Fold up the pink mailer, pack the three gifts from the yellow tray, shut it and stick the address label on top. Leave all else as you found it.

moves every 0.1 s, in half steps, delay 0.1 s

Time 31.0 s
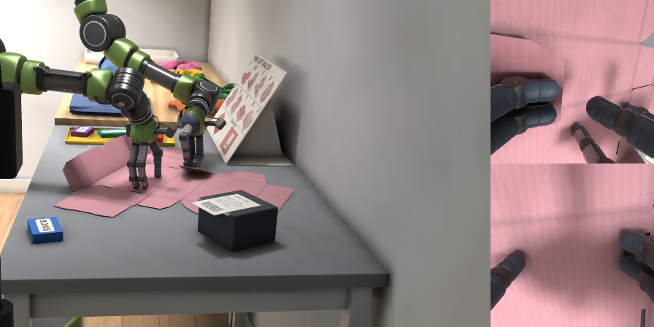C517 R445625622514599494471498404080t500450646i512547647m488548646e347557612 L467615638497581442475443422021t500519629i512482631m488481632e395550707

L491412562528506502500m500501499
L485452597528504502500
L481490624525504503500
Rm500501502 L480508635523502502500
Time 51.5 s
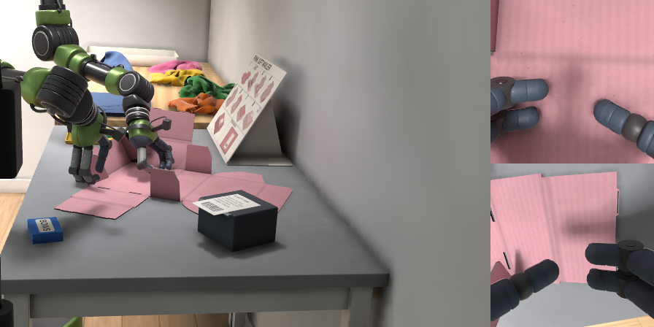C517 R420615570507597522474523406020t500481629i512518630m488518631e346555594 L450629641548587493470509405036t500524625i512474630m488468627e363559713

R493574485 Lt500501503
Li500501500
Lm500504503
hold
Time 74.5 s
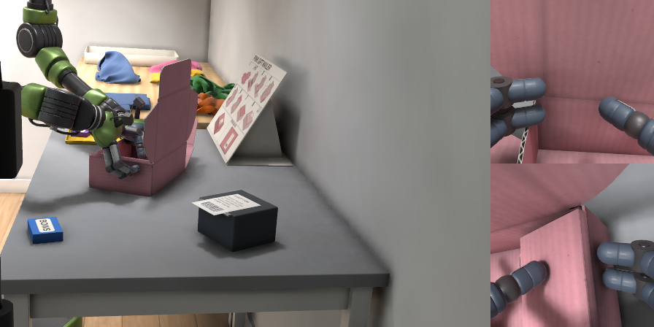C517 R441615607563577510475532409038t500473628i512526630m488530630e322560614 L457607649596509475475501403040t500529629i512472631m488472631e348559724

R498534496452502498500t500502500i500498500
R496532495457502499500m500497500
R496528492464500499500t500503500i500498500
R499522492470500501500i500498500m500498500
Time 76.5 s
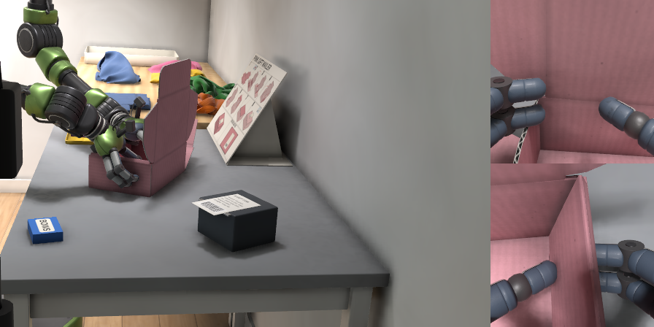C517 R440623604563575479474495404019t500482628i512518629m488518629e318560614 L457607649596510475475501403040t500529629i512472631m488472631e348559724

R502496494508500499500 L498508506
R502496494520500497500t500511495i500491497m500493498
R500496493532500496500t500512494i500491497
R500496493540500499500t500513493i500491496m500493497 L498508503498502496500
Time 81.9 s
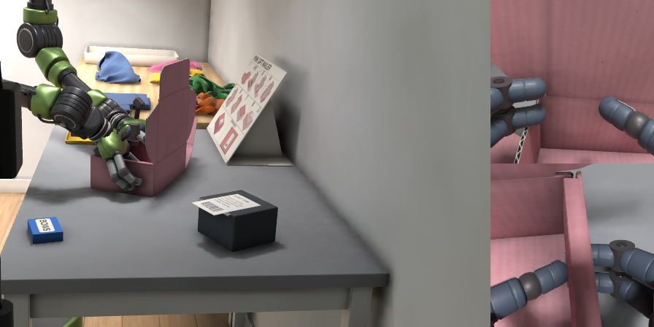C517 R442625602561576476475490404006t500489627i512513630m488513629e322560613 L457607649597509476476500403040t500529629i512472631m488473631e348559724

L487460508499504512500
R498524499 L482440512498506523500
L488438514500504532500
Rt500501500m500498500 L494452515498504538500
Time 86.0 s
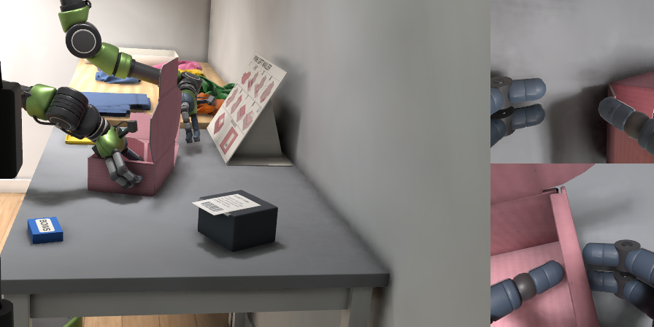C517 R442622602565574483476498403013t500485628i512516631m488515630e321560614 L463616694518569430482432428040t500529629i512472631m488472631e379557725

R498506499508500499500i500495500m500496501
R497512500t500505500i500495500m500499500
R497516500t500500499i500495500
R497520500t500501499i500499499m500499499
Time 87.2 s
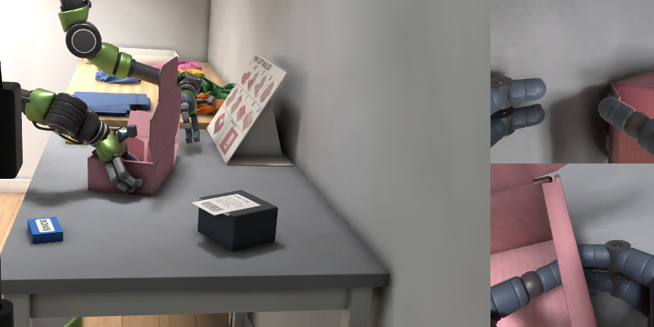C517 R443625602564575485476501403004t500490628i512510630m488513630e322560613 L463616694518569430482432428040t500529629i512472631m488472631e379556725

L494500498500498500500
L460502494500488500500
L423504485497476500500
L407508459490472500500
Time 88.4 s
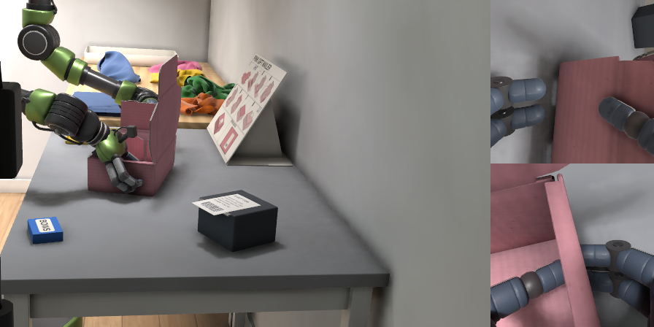C517 R443625602565575485476501403004t500490627i512510630m488512630e322560613 L447613667543553426495420440040t500529629i512472631m488472631e347559719

L491470430514486488500
L493484444528490488500
L494502457539494490500t500506504
L495512465546498493500t500512507
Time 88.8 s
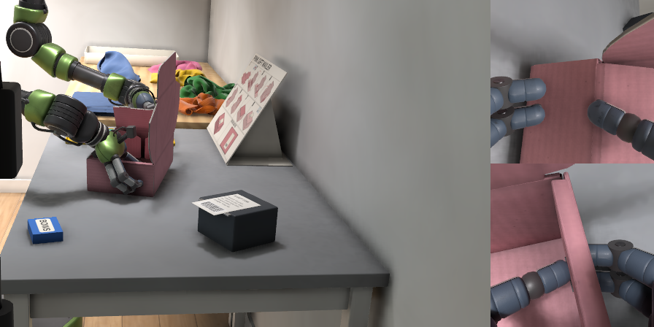C517 R443625601565574486477502403004t500492627i512512630m488514630e323560613 L446609659551557436494428431028t500517622i512472631m488472631e340558722

L498516472548500495500t500516509
Rt500504498 L498518474545500495500t500520510
L500520476538500498500t500525511
L502522480534500497500t500527511
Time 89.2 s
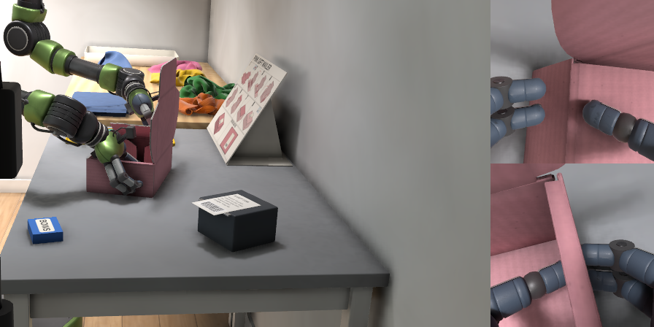C517 R443625601565574486476502403004t500493626i512512630m488515631e323560613 L446611656552570451492447416040t500529629i512472631m488472631e339558724

L504522491531500497500t500516505
L502524497535498493500
L502526501541496487500t500497499i500504500m500504500
L500530503546496483500t500495500i500505500m500505500
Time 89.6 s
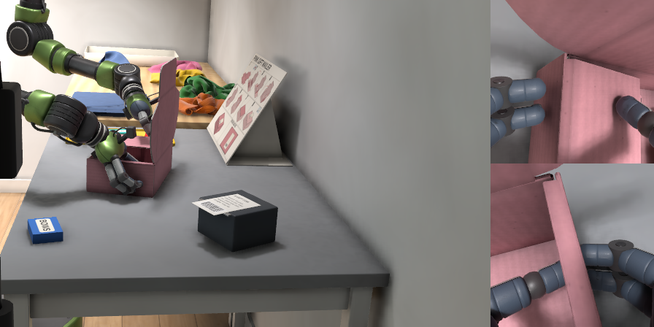C517 R443625601565575485476501403004t500492626i512512630m488515631e322560613 L446615655555576466491464407054t500543633i512473630m488472631e341558725

L502530504547496482500t500493500i500505500m500505500
L501532506543496481500i500505500m500505500
L503530507539498483500i500505500m500505500
L501526508532498486500i500505500m500505500
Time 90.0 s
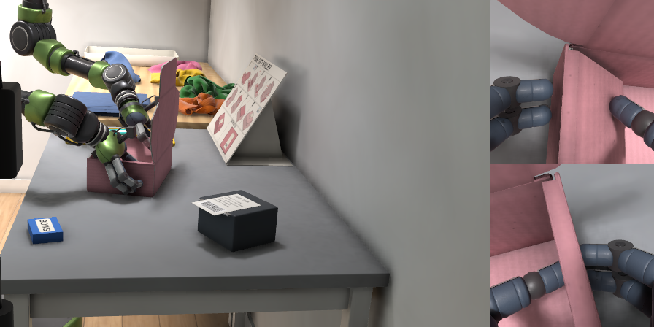C517 R443625601565575485476501403004t500492627i512512630m488515631e322560613 L447620656564576487491490401041t500537633i512479630m488479631e343558727

L503520510527500490500i500505500m500505500
L500514510521500495500i500505500m500505500
L500510510514500498500i500505500m500505500
L500506507i500505500m500505500
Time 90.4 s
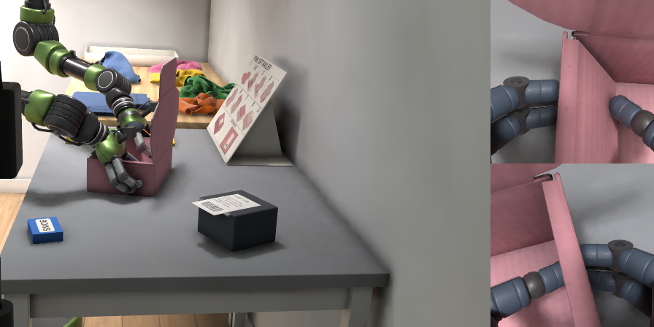C517 R443625601565575485476501403004t500492627i512512630m488515631e322560613 L447622657567574497491503400036t500537633i512485631m488484631e344559727

Li500505500m500505500
L501502506490500503500i500502500m500505500
L500502507478500507500i500499500m500505500
L500502507468500511500t500498500i500501500m500500499
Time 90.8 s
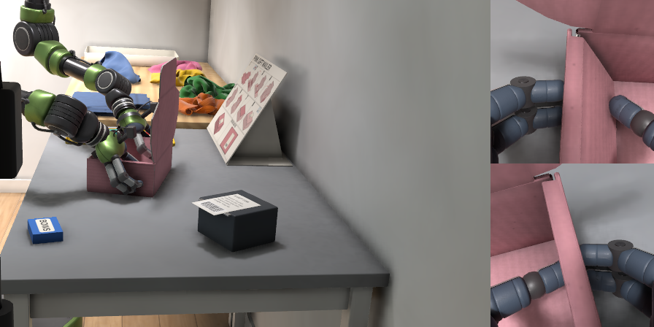C517 R443625601565575485476501403004t500492627i512512630m488515631e322560613 L447623658566575494491500400032t500537633i512488631m488489631e344559727

L501500506461502514500t500489497i500506497m500504497
L502496504461502514500t500479492i500511494m500509494
L502494504464502513500t500475489i500513492m500513493
L500494503473502510500t500483492m500513492
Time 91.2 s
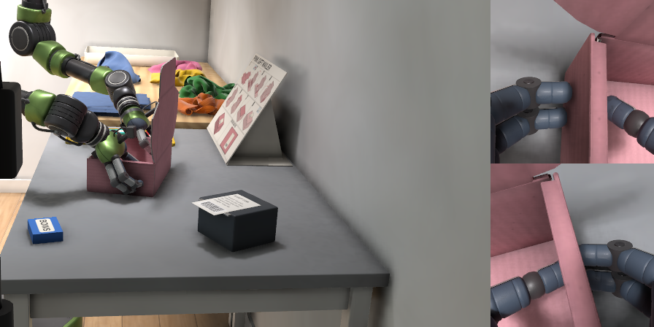C517 R443625601565575485476501403004t500492627i512511630m488514631e322560613 L447623659560577477491478403019t500527631i512493628m488490629e342558726

L502494501t500483489i500515494m500519492
L500494500504500498500
L498494499521498491500i500513495m500518492
L498494496533498484500
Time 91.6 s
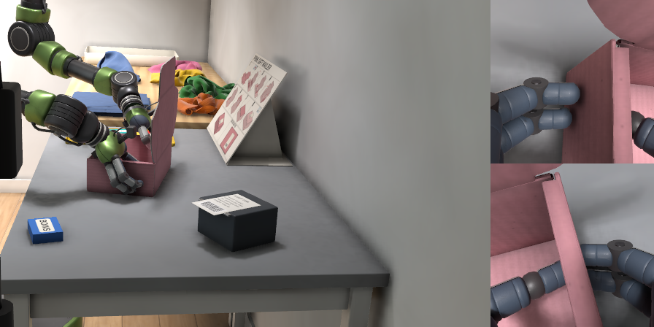C517 R443625601565574485476502403004t500492626i512511630m488515631e322560613 L447622660559577476491477403008t500521627i512498628m488495629e341558725

L497494493536498484500t500491495
L500494493526498487500i500509494
L500494493t500492496i500510493
hold
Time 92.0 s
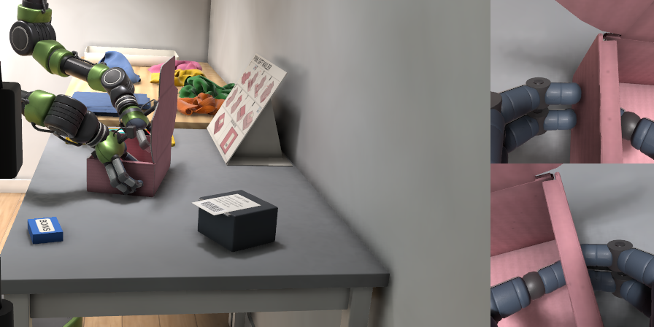C517 R443625601565574486477502403004t500492626i512511630m488515631e322560613 L447622660565576490491494401006t500520626i512498628m488497628e342558727

hold
Lt500493497
Li500511492m500512492
Ri500494498 L496498492507498497500t500497500i500508495m500508495
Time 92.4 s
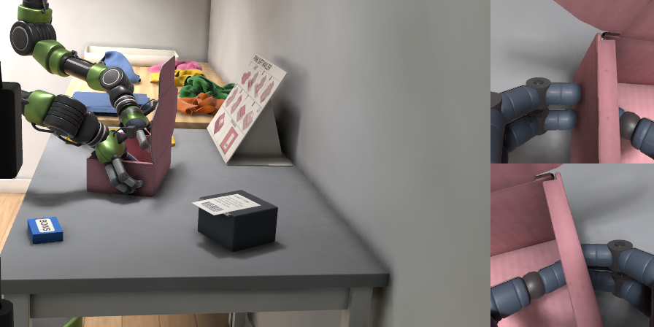C517 R443625601565575486477502403004t500492626i512511630m488515631e322560613 L447622660565576490491495401006t500521626i512498628m488497628e342558727

L489502488523494495500t500500501i500506496m500506496
L486506485527492492500t500502502i500504496m500505497
L488510486522494493500t500504502i500504496m500504497
L494516488t500501498i500503498m500503498
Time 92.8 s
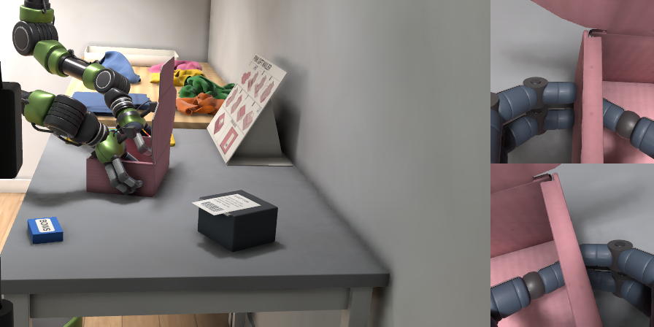C517 R443625601565575486477502403004t500492626i512511630m488515631e322560613 L446623659567574501495507400010t500522628i512495630m488496629e344559728

L497520490t500500498i500504498m500503498
L499526492t500500499m500504499
L499526494i500505499m500504499
R501500498500500500500 L500500500501500498500i500505498
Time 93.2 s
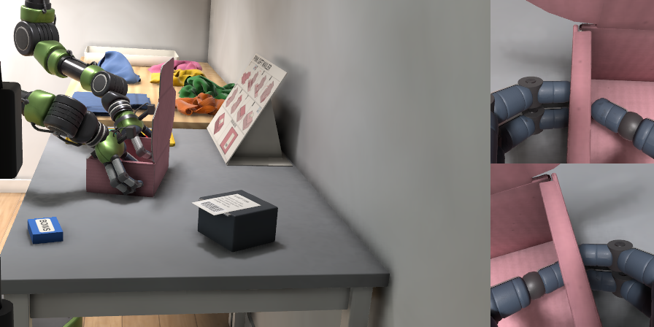C517 R442625601565574486477502403004t500492627i512512630m488515631e323560613 L445624659567574501494507400013t500523627i512492630m488494630e345559727

L502498501t500501500i500506498
hold
hold
Lt500498500i500506498m500505498
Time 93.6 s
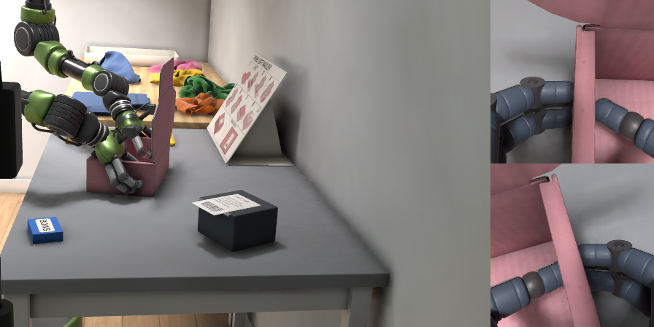C517 R443625601565575486477502403004t500491627i512511630m488514631e322560613 L446624659567575502494507400012t500524627i512494630m488495630e344559728

Lt500498500
Lt500499500
R499504504m500492497 L498506496
R496512509500502500500t500504498i500496499m500493497 L497520493502500497500
R496516512t500503498 L497530490503500495500
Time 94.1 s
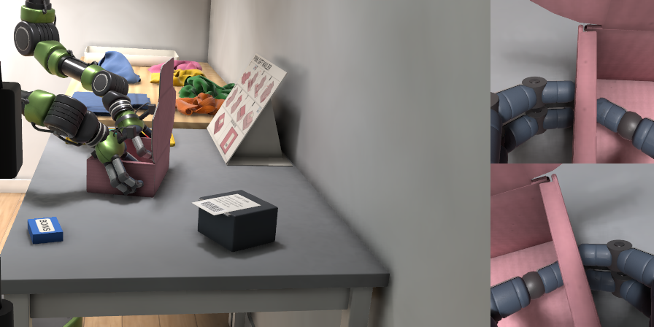C517 R443625601565574486477502403004t500491627i512511631m488515631e322560613 L446624659567574502495508400010t500522627i512495631m488496630e345559727

L497532493m500504498
Rt500502499i500494497
Rt500501500m500492497 L500532497
Li500507497
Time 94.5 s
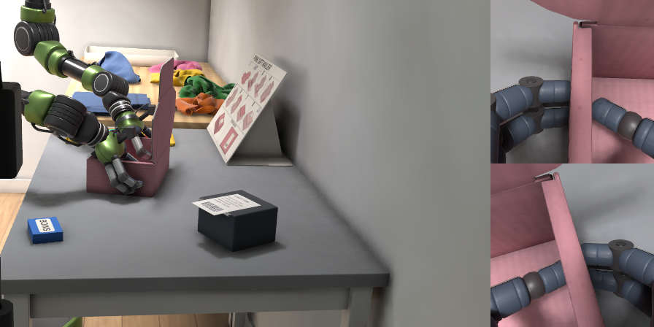C517 R443625601565574486477502403005t500492626i512512631m488516631e323560613 L446624658566575500493507400012t500522627i512492631m488494631e345559727

Ri500494498
hold
hold
hold
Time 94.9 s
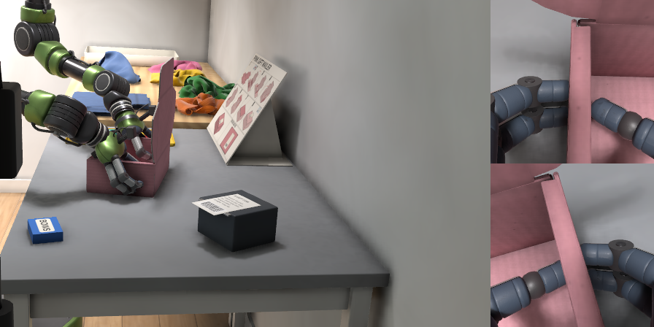C517 R443625601565574486477502403005t500492627i512512631m488516631e323560613 L445625658565576500492506400013t500522627i512492632m488493631e345559727

hold
hold
Rm500493498
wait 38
R496512509t500501500i500496499m500495499 L501524498i500507497m500506497
R498510510t500501500i500499500m500499500 L501518498t500503501i500499499m500498499
R498504510t500499500i500501500m500501500 L501512498504494491500t500505502i500487499m500487499
R496500509t500497500i500502500m500502500 L500506500502494490500t500506502i500482499m500480499
R497492508t500496500i500503499m500503499 L500498503500494490500i500482499m500482500
R497486508t500493500i500505499m500504499 L500492503497494490500i500490500
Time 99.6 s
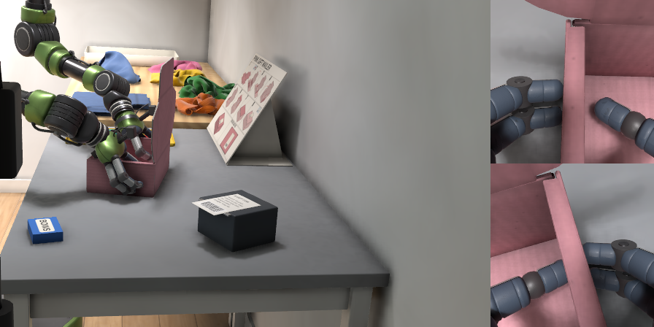C517 R442625601565575487477502403010t500490627i512515632m488519632e322560613 L445624657565576499492505400031t500527629i512479631m488479630e345559727

R498478506t500484502i500513499m500513499 L499486504493494493500m500495500
R495470504t500484502i500513499m500514498 L496474502492496494500m500499500
R483452503i500509500m500513498 L480450503
R469432503498502499500t500494501i500503500m500502499 L465424505
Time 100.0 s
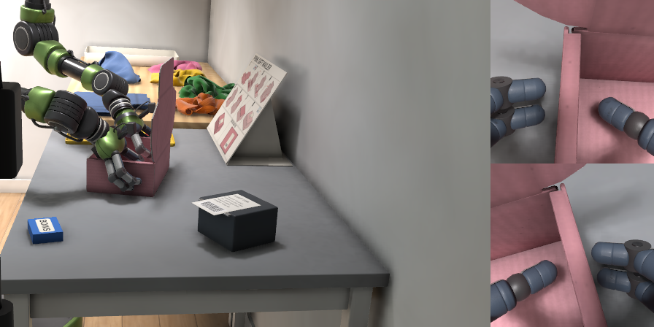C517 R442622602565575486476502403037t500475629i512527631m488531631e320560614 L445621658567574497494501400039t500529629i512472631m488472631e342558729

R459416503m500496500 L450406509497500500500
R454410499t500501500i500497500m500494501 L445400515498500506500
R460404491506502499500t500502500m500495501 L446410535495502518500
R465398480513504499500m500496500 L450424553491504533500
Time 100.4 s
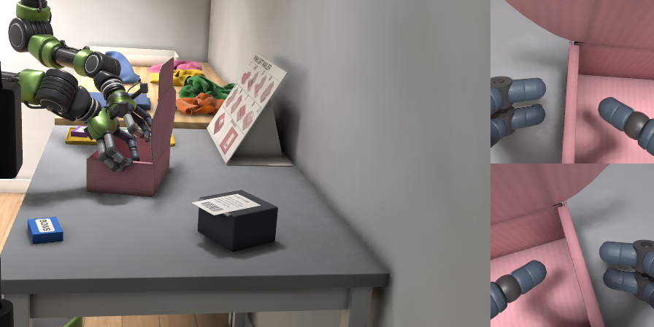C517 R436608602565574485476502403039t500472629i512527631m488529630e312559616 L438606659566575496494500400039t500529629i512472631m488472631e336556735

R474392472523504499500t500503499m500499499 L453436567487504542500
R478390462529504501500t500501500m500498500 L455442571487506547500
R480388459532504500500t500499500 L455444571487506547500
R481394457532504500500 L459448569486508544500
